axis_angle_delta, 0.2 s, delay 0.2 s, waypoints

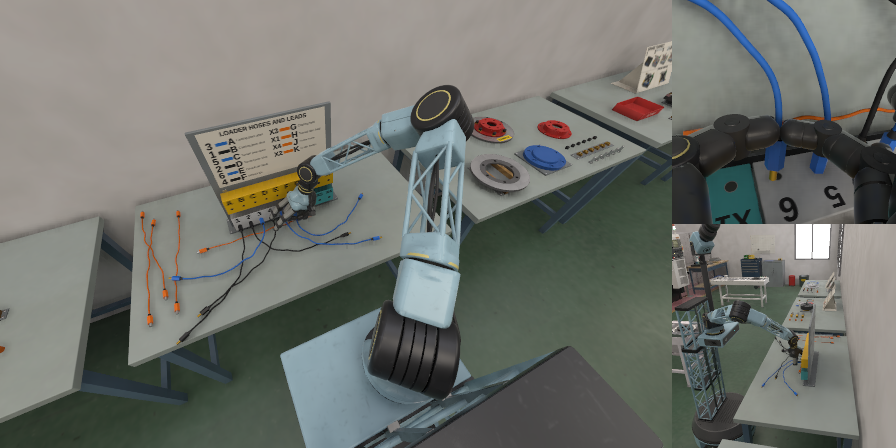R 730 41 55, 8 31 -95, -3 95 31, 0, tips 0 -16 160, 30 95 176, 0 7 160, -30 95 176. Base. Camera 10 172 914, 57 -25 -78, -41 -91 0

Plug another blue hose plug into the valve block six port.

position: 0.2 0.5 -0.4; rotation: 0.91 0.41 0.10 4.6; thumb: 0.0 2.3 -1.8; index: 0.0 0.0 0.0; middle: 0.0 -3.1 -2.6; ring: 0.0 0.0 0.0
base: 0.0 0.0 0.0
